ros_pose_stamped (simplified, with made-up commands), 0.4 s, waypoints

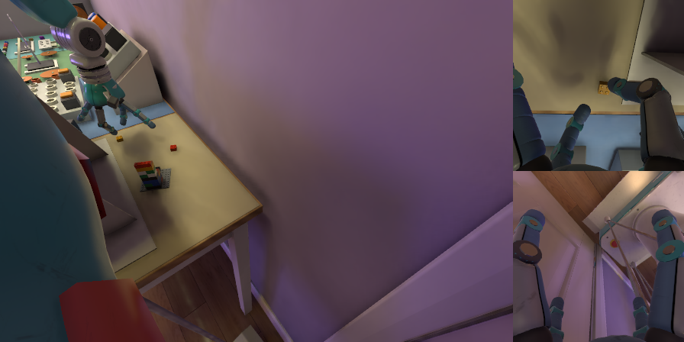R 121 -221 670, -1 0 -100, 0 100 0, 126, tips 0 -73 123, 72 0 123, 0 72 123, -72 0 123. L 204 687 853, -6 4 -100, -73 -68 2, 31, tips 0 22 123, 96 0 108, 0 -22 123, -96 0 108. Base. Head 47 45. Camera 131 60 1188, 48 52 -71, 73 -68 0
right_pose: {position: {x: 0.1213, y: -0.2213, z: 0.6703}, orientation: {x: 0.001, y: -1.000, z: 0.000, w: 0.005}}
right_gripper: {position: 0.1261}
right_thumb: {thumb_x: 0.0000, thumb_y: -0.0726, thumb_z: 0.1232}
right_index: {index_x: 0.0724, index_y: 0.0000, index_z: 0.1233}
right_middle: {middle_x: 0.0000, middle_y: 0.0724, middle_z: 0.1233}
right_ring: {ring_x: -0.0724, ring_y: 0.0000, ring_z: 0.1233}
left_pose: {position: {x: 0.2039, y: 0.6869, z: 0.8529}, orientation: {x: -0.915, y: 0.401, z: 0.033, w: 0.006}}
left_gripper: {position: 0.0306}
left_thumb: {thumb_x: 0.0000, thumb_y: 0.0222, thumb_z: 0.1235}
left_index: {index_x: 0.0963, index_y: 0.0000, index_z: 0.1082}
left_middle: {middle_x: 0.0000, middle_y: -0.0218, middle_z: 0.1229}
left_ring: {ring_x: -0.0964, ring_y: 0.0000, ring_z: 0.1084}
base: {forward: 0.0000, left: 0.0000, turn_left: 0.000}
head: {pan: 0.820, tilt: 0.784}

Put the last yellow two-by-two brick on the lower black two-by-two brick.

right_pose: {position: {x: 0.1219, y: -0.2216, z: 0.6705}, orientation: {x: 0.001, y: -1.000, z: 0.000, w: 0.005}}
right_ring: {ring_x: -0.0723, ring_y: 0.0000, ring_z: 0.1233}
left_pose: {position: {x: 0.1940, y: 0.7011, z: 0.8363}, orientation: {x: -0.879, y: 0.476, z: 0.036, w: 0.014}}
left_gripper: {position: 0.0307}
left_thumb: {thumb_x: 0.0000, thumb_y: 0.0225, thumb_z: 0.1235}
left_index: {index_x: 0.0964, index_y: 0.0000, index_z: 0.1085}
left_middle: {middle_x: 0.0000, middle_y: -0.0212, middle_z: 0.1238}
left_ring: {ring_x: -0.0957, ring_y: 0.0000, ring_z: 0.1091}
base: {forward: 0.0002, left: 0.0000, turn_left: 0.000}
head: {pan: 0.818, tilt: 0.784}
